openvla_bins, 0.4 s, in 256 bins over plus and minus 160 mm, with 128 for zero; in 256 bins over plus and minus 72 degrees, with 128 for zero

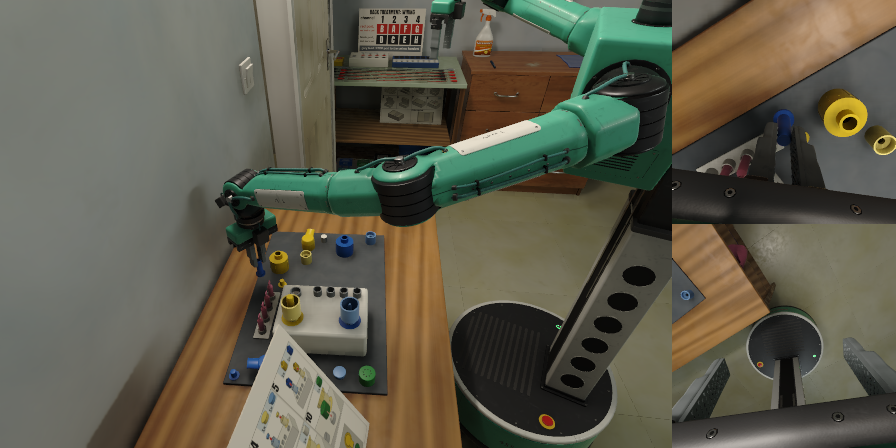R 285 -476 1067, 2 79 62, 48 -55 68, 110. L -195 88 979, 1 79 62, 72 -44 54, 14. Base. Camera 764, -2 -79 -62

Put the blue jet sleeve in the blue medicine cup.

128 128 128 128 128 128 255 169 106 66 128 131 130 20 128 128 128
